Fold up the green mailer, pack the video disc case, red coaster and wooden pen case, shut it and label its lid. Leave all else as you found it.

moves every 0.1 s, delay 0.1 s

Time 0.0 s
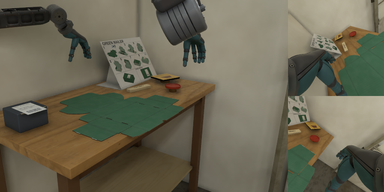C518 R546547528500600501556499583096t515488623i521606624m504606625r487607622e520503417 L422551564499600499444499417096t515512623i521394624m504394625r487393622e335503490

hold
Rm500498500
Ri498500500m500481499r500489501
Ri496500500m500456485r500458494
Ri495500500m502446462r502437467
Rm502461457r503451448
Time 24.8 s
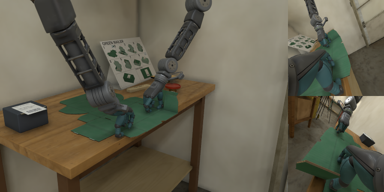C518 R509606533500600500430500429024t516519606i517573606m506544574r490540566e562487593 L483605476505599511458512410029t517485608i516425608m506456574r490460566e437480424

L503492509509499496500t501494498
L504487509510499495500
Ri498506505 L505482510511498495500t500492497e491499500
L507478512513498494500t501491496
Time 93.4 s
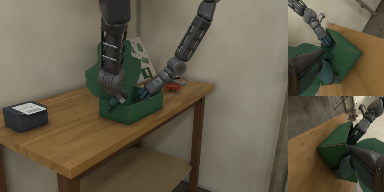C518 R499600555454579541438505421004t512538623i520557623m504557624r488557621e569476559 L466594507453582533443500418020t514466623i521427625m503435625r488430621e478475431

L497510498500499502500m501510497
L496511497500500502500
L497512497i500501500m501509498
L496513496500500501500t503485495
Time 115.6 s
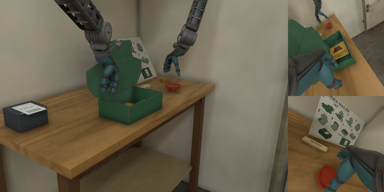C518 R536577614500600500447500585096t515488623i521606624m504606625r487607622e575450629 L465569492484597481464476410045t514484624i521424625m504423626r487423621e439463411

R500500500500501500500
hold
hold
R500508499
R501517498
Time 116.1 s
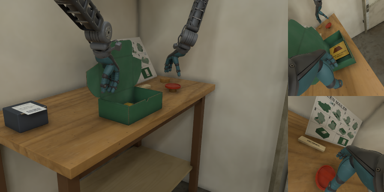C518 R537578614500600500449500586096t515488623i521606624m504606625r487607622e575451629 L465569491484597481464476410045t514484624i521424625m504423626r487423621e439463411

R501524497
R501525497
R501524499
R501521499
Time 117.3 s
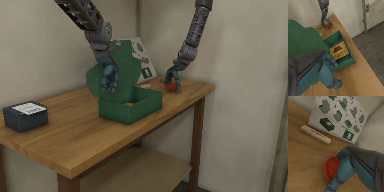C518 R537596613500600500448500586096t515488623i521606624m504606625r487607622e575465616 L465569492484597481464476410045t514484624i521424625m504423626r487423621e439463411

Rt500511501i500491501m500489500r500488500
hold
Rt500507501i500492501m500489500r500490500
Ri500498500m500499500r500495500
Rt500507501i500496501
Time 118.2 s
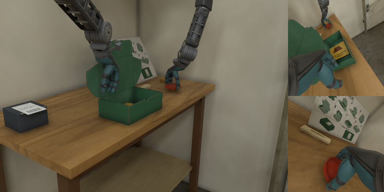C518 R537596613500600500448500586084t515498624i521596625m504598625r487593622e575465616 L465569491484597481464476410045t514484624i521424625m504423626r487423621e439463411

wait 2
R500492500
R500483499500499500500
R498474495500495500500
R495470488500489500500
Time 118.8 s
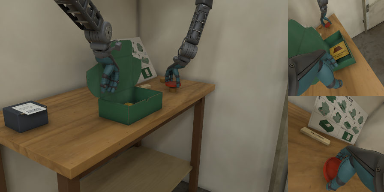C518 R537592613500600500448500585084t516498624i521596625m504597625r487592621e576463618 L465569491484597481464476410045t514484624i521424625m504423626r487423621e439463411

R491469478500481500500
R488470470500475500500
R485474463500471500500
R484479459500470499500
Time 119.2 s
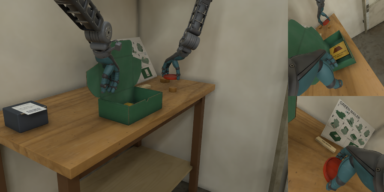C518 R533580603501600501426500567084t516498624i521596625m504597625r487592621e576455625 L465569492484597481464476410045t514484624i521424625m504423626r487423621e439463411

R482486456500469498500
R480491454501469497500
R480495452501469496500
R479497450501470496500e497514494
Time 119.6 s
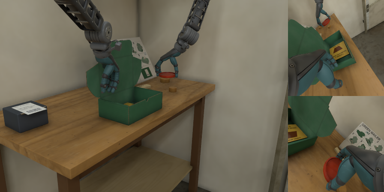C518 R526574586503600503405502530084t516498624i521596625m504597625r487592621e576453626 L465569492484597481464476410045t514484624i521424625m504423626r487423621e439463411

R475499451500472497500
R471500450499476498500
R467502449499480500500t499514501r501497500
R462504448498483501500
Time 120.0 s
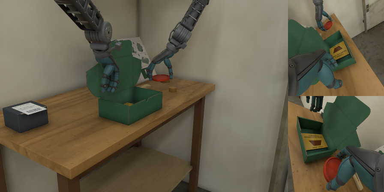C518 R516574565506600505400506494084t516498624i521596625m504597625r487592621e575461622 L465569492484597481464476410045t514484624i521424625m504423626r487423621e439463411

R459506447498485502500
R458505448497486502500e480538476
R460505448497486501500
R460505451498486501500
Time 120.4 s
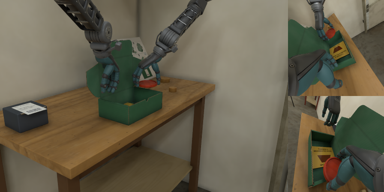C518 R500576544502600503404503473084t515498624i521596625m504597625r488592621e570475611 L465569491483597481464476410045t514484624i521424625m504423626r487423621e439463411

R466505456498487501500
R472503465498490502500
R484501480498494501500
R494500492
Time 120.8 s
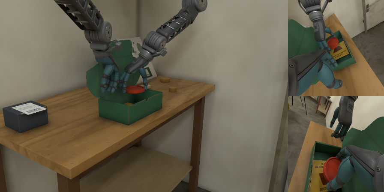C518 R486578528500600501409500458084t515498624i521596625m504597625r488592621e559488603 L465569491483597481464476410045t514484624i521424625m504423626r487423621e439463411

hold
hold
hold
R499503501
R498507503
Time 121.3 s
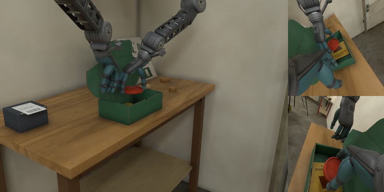C518 R486578527500600500410500457084t515498624i521596625m504597625r488592621e558489602 L465569491484597481464476410045t514484624i521424625m504423626r487423621e439463411

R496513504
R496517503
R496522502e491507495
R498526501e491508493
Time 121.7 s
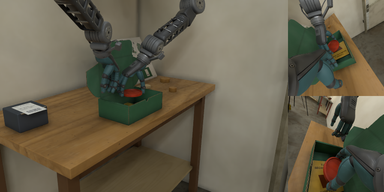C518 R485582528500600500410500457084t515498624i521596625m504597625r488592621e556490601 L465569492484597481464476410045t514484624i521424625m504423626r487423621e439463411

R499527501e492507490
R500525500e494506489
R500519500e495504490
R500515500e496504493
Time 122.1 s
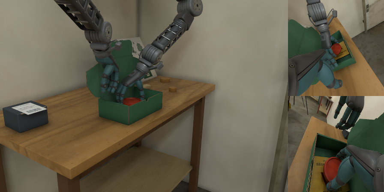C518 R484593528500600500410500457084t515498624i521596625m504597625r488592621e553493598 L465569491484597481464476410045t514484624i521424625m504423626r487423621e439463411

R501510500e497502495
R500507500e498502496
R500503500e499501498
Re500501499
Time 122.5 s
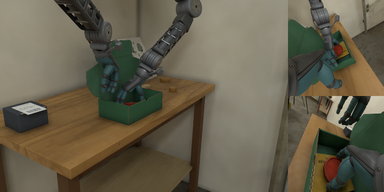C518 R484597528500600500410500457084t515498624i521596625m504597625r488592621e552494595 L465569491484597481464476410045t514484624i521424625m504423626r487423621e439463411

hold
hold
Rt500507501i499496501m500498501r500498500
Rt500501500i500500501m500499500r500500501
Rt500498500i500502500m500502500r500502500
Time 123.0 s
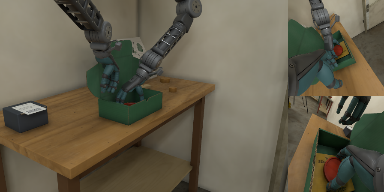C518 R484598528500600500410500457084t515497624i521596625m504597625r488592621e552494595 L465569492484597481464476410045t514484624i521424625m504423626r487423621e439463411

Rt500496500i500504500m500504500r500504500
R500500500t500491498i500509498m500511499r500514500
Rm500511499
Rt500496499i500504499m500507500
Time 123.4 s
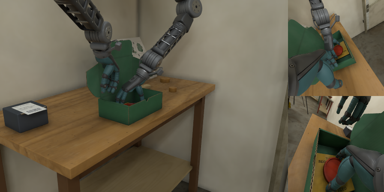C518 R484598528500600500410500457095t515492624i521602625m504602625r488599622e552494595 L465569491484597481464476410045t514484624i521424625m504423626r487423621e439463411

Rm500500501
Rm500497501
hold
hold
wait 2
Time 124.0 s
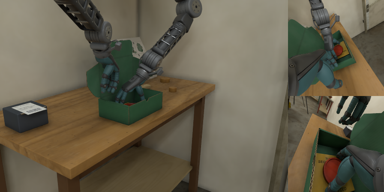C518 R484598528500600500410500457096t515488623i521606624m504606625r488607622e552494595 L465569491484597481464476410045t514484624i521424625m504423626r487423621e439463411

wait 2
R500499500
R500495500
R500489500
R500484500
R500482500
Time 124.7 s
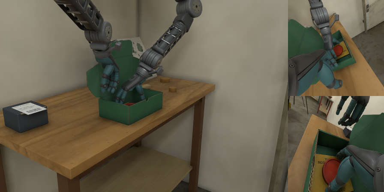C518 R484596528500600500410500457096t515488623i521606624m504606625r488607622e552494596 L465569491484597481464476410045t514484624i521424625m504423626r487423621e439463411

R500485500
hold
hold
hold
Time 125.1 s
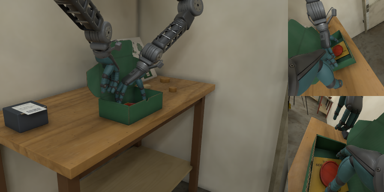C518 R484590528500600500410500457096t515488623i521606624m504606625r488607622e554492599 L465569492484597481464476410045t514484624i521424625m504423626r487423621e439463411

hold
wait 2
R504485503t500504501i500499500m500498500r500498500
R509470509501501500500t500518502i500489502m500488500r500488500e512487519
R520463520501501499500i500490501m500488500
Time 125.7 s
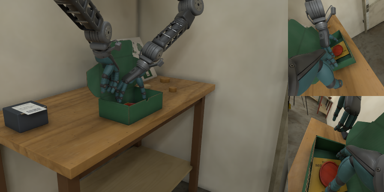C518 R485586529500600500410500457096t515491623i521605624m504605625r488605622e555492599 L465569491484597481464476410045t514484624i521424625m504423626r487423621e439463411

R527468531500501498500t500513501i500488501m500488500r500489499
R534477542500502496500t500509500i500489500m500488500r500489500
R534484551500504496500t500504500i500488500m500489500r500489500
R525490556500510496500t500504500i500496500m500495500r500495500
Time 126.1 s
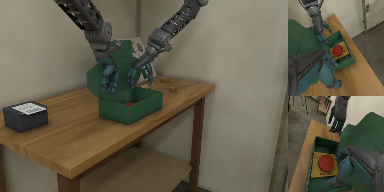C518 R496575542504600500409504459064t515509625i521588626m504587625r488588622e563481613 L465569491484597481464476410045t514484624i521424625m504423626r487423621e439463411

R513493560500517496500i500496500m500497500r500496500
R500496561501525497500t500509499i500496500m500498500e508474520
R492498563501530499500t500501500i500498500m500499500
R487501564502533502500t501512498i500493499m500496499
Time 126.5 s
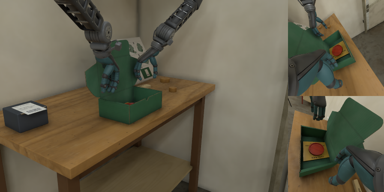C518 R501572566509600499402508485052t515515624i521582626m504582625r488583622e568467624 L465569491484597481464476410045t514484624i521424625m504423626r487423621e439463411

R486503564503533504500t500496500i500501500m500500499
R487506563503533505500m500501500
R487509563503533505500
R488512562503533504500e499507495
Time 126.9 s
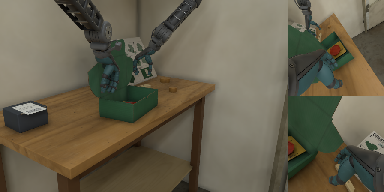C518 R495574592503600498405503530054t515513624i521582626m504582625r488582622e571463626 L465569492484597481464476410045t514484624i521424625m504423626r487423621e439463411

R487514560502532502500
R488513554501528501500
R490511544501522500500
R495507525501513500500
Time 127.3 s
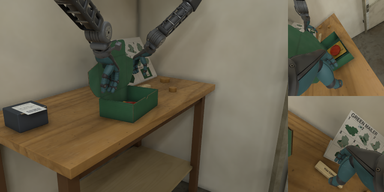C518 R490579615500600500425500567056t515511624i521582626m504582625r488582622e570466624 L465569492484597481464476410045t514484624i521424625m504423626r487423621e439463411

hold
R501500500500501500500
hold
R500500500
R500505499
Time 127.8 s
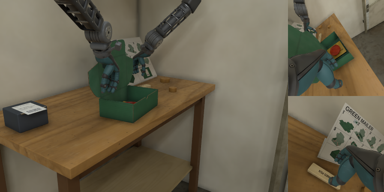C518 R489580620500600500431500572056t515511624i521582626m504582625r488582622e569468623 L465569492484597481464476410045t514484624i521424625m504423626r487423621e439463411

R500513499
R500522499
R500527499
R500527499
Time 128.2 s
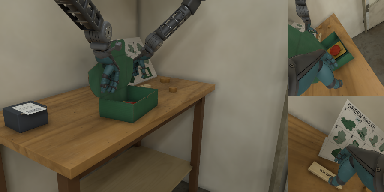C518 R489585619500600500431500572056t515511624i521582626m504582625r488582622e568471620 L465569491484597481464476410045t514484624i521424625m504423626r487423621e439463411

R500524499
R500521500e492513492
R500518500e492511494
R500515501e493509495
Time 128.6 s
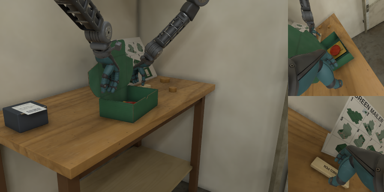C518 R489595619500600500431500572056t515511624i521582626m504582625r488582622e565478615 L465569491484597481464476410045t514484624i521424625m504423626r487423621e439463411

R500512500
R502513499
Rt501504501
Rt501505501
